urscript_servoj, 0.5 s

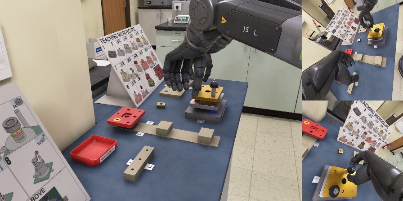R joints 119 13 -108 108 75 -85 113, 461 -2 133, 0 0 -100, 95 -30 0, 31, tips 15 24 124, 24 70 126, 6 70 126, -10 41 63, -22 40 57. L joints 139 77 -119 114 111 -64 -11, 420 299 202, 0 0 -100, -71 71 0, 36, tips 15 -21 124, 21 -72 125, 4 -72 125, -12 -73 122, -27 -75 109. Torso joints 255. Base. Camera 265 906 439, 36 -84 -40, -92 -38 -2
servoj([2.0817, 0.2198, -1.8816, 1.8811, 1.3089, -1.4778, 1.9676]) # right
rq_move(173) # right
set_thumb([0.015, 0.024, 0.124]) # right
set_index([0.024, 0.070, 0.126]) # right
set_middle([0.006, 0.070, 0.126]) # right
set_ring([-0.010, 0.041, 0.063]) # right
set_little([-0.022, 0.040, 0.057]) # right
servoj([2.4269, 1.3436, -2.0731, 1.9827, 1.9408, -1.1103, -0.1864]) # left
rq_move(159) # left
set_thumb([0.015, -0.021, 0.124]) # left
set_index([0.021, -0.072, 0.125]) # left
set_middle([0.004, -0.072, 0.125]) # left
set_ring([-0.012, -0.073, 0.122]) # left
set_little([-0.027, -0.075, 0.109]) # left
set_torso([0.255])
set_base([0.000, 0.000, 0.0000])

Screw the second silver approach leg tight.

servoj([2.0271, 0.5103, -1.8654, 1.9562, 1.3322, -0.8987, 0.9255]) # right
set_middle([0.006, 0.070, 0.125]) # right
set_ring([-0.010, 0.040, 0.066]) # right
set_little([-0.021, 0.039, 0.059]) # right
servoj([2.4292, 1.3460, -2.0717, 1.9811, 1.9425, -1.1141, -0.1887]) # left
rq_move(160) # left
set_torso([0.254])
set_base([0.000, 0.000, -0.0002])
